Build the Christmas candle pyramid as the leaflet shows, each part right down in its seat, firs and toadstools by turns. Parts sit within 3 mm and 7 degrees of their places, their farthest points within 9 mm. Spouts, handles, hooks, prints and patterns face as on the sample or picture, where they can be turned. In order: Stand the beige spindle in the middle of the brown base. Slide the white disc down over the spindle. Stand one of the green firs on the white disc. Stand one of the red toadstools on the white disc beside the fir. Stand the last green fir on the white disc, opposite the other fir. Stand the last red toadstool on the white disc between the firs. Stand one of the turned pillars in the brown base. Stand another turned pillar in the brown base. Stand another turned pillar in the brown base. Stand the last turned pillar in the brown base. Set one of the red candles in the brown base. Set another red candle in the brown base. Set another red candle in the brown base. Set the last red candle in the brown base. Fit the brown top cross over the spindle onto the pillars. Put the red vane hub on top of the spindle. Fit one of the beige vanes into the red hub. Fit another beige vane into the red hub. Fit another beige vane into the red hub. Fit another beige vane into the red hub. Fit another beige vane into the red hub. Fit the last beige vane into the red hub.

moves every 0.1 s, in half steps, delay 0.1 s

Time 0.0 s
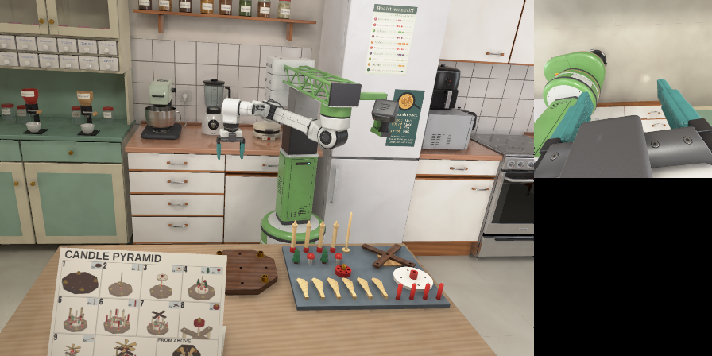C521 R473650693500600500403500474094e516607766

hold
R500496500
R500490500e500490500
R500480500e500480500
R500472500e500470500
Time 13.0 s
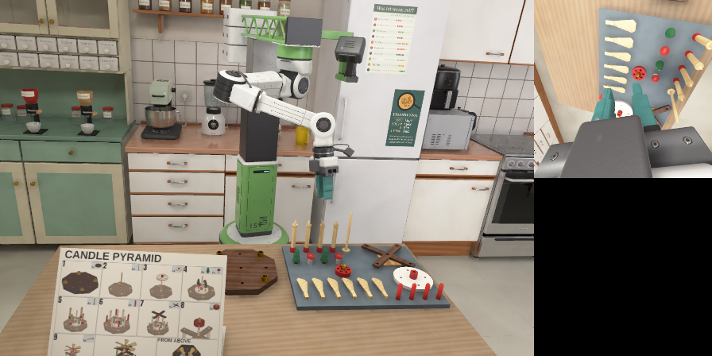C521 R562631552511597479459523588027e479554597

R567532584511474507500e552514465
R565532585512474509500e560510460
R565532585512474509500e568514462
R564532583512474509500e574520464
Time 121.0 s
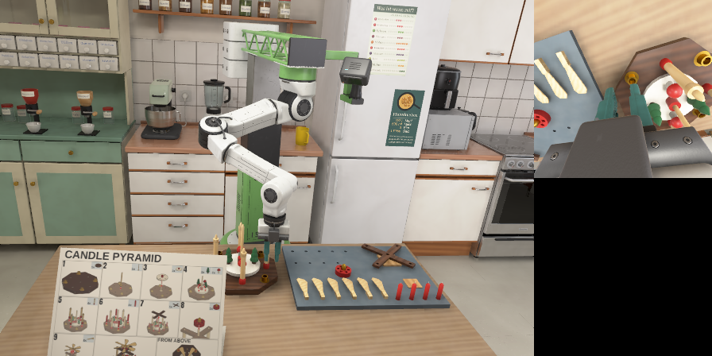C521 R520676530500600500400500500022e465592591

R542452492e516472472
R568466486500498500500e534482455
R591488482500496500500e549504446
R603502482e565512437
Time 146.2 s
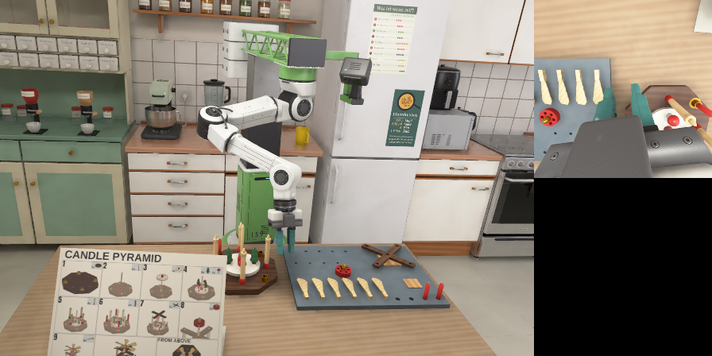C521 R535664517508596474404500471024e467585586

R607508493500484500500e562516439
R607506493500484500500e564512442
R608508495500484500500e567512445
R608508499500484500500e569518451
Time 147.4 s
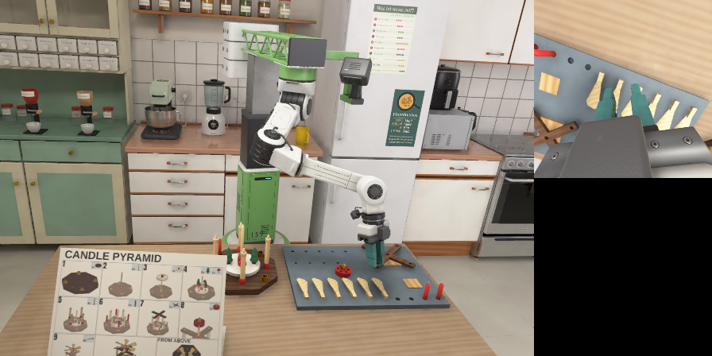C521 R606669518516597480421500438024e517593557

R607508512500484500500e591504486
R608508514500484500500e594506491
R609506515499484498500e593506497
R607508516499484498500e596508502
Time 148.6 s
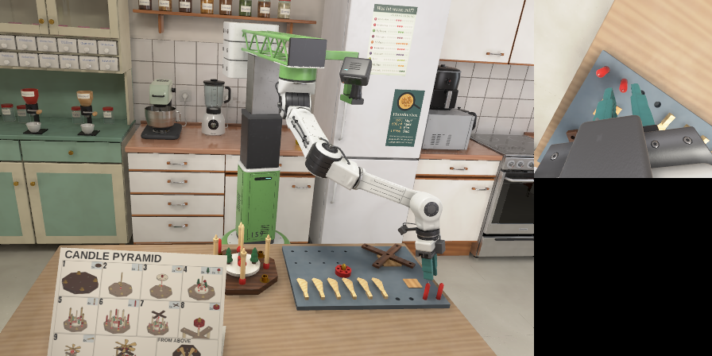C521 R647682524520597484436500423024e557601558

R499506503
R498514504
R499526503
R499536503
R501542502
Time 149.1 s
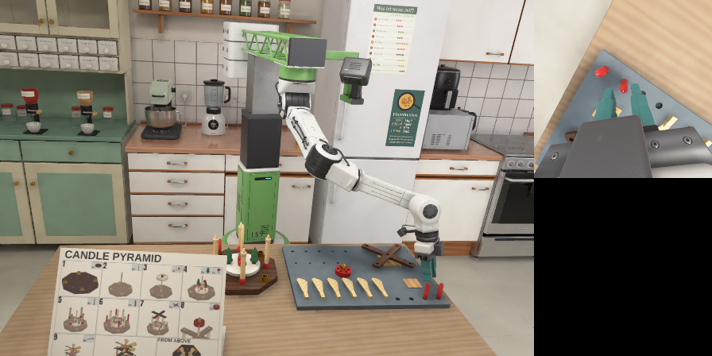C521 R647686524520597484436500423024e558604560

R500540500e512518509
R499530498e508512507
R500518500e503508505
R499508503
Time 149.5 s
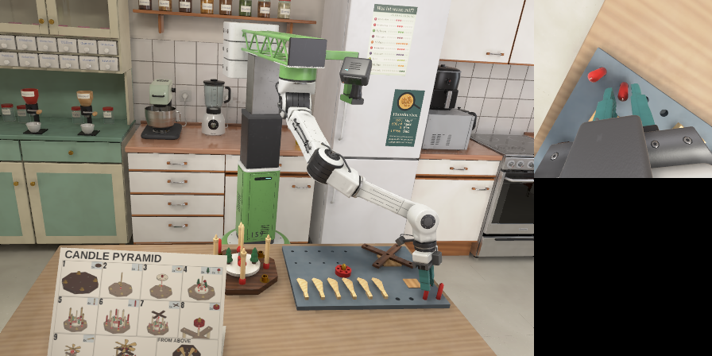C521 R647694524520597484436500423024e559607561

hold
R500500500
R500500500499500498475
hold
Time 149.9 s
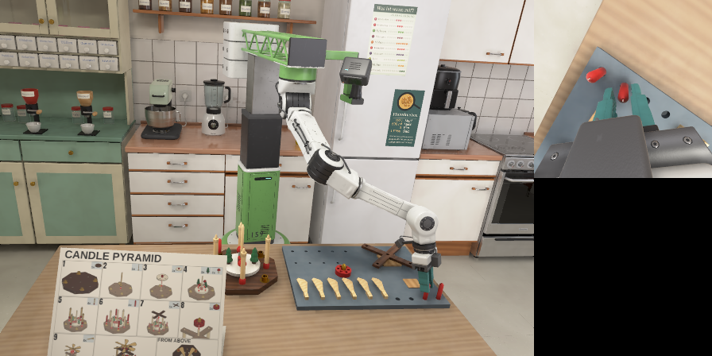C521 R647694524520597484436500423024e559608561

hold
hold
hold
hold
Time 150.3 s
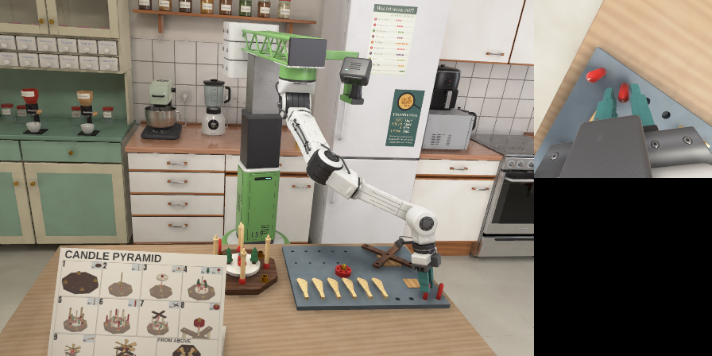C521 R647694525520596483436500423015e559608561

hold
hold
R500496500
R500486500
R497470499
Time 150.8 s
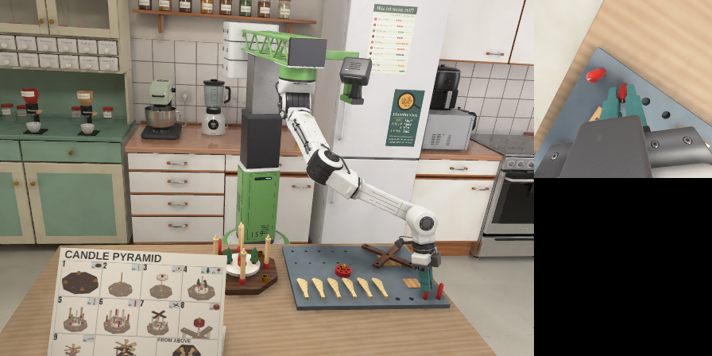C521 R647694524520596483436500423012e559608561

R493446500500498500500
R485426502e469456479
R461424504501498502500e445452477
R433440509501494502500e421460479
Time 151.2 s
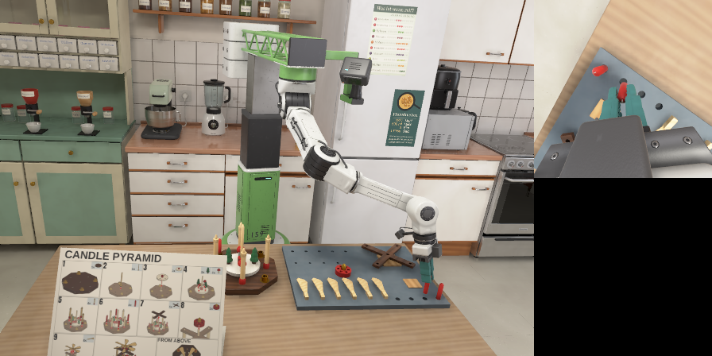C521 R645684524521596483437500423012e555602558

R410464513500492500500e403476485
R398484516500492500500e392484493
R392494517500492500500e388490503
R390498518501490502500e390490511
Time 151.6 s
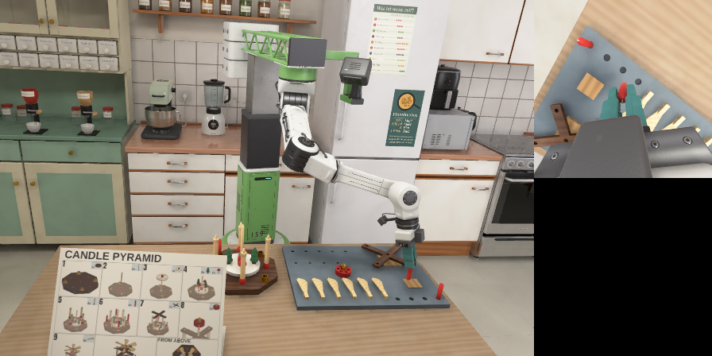C521 R625675527521596484441500419012e529595555

R391498520503490501500e392488517
R393500523503490501500e393486523
R392498526500490500500e399488529
R393498527500492500500e400484535
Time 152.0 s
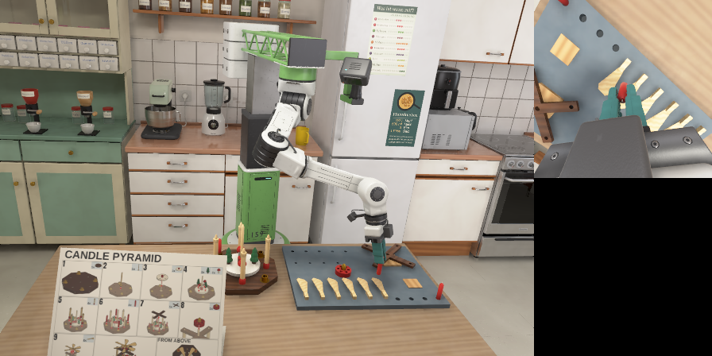C521 R602674532522596486447500415012e506593560

R394498529500492500500
R395498531500490500500
R396500535501490502500
R397500537501490502500e415474557
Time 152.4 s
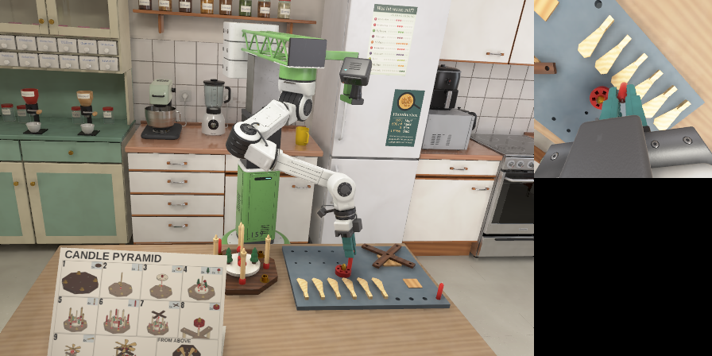C521 R582674537523596487452500412012e490590568

R398498539500490500500e421470560
R397500542500492500500e421466567
R399500545503492501500e426466571
R402498546503490501500e434466573
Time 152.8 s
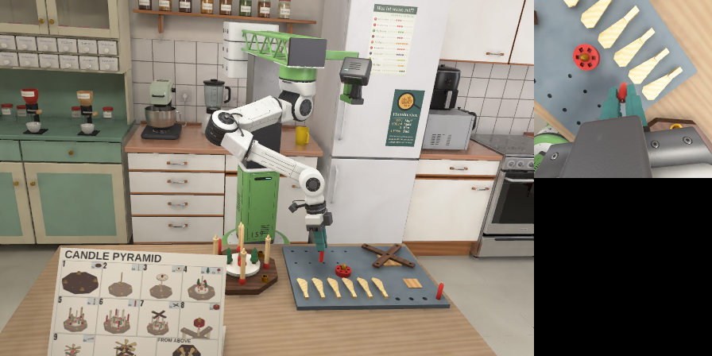C521 R557674547524596489459499409012e468582585

R404500549500490500500e439462577
R402500550500490500500e442460580
R402502555500490500500e450456585
R406502557500492500500
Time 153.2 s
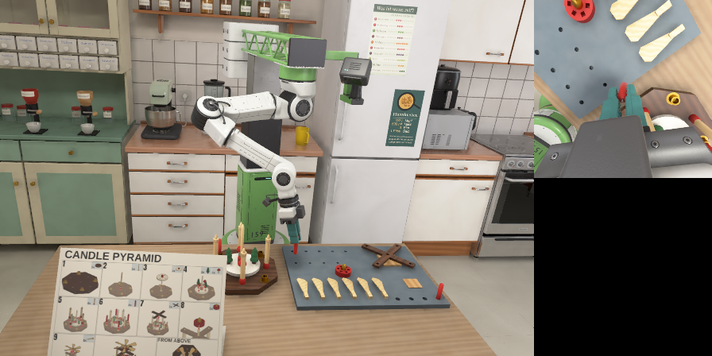C521 R536674558525596491466500406012e455574603

R409502558501492502500
R413504558501492502500e470470584
R430520547500492500500e471502582
R450534534500494500500e478538569
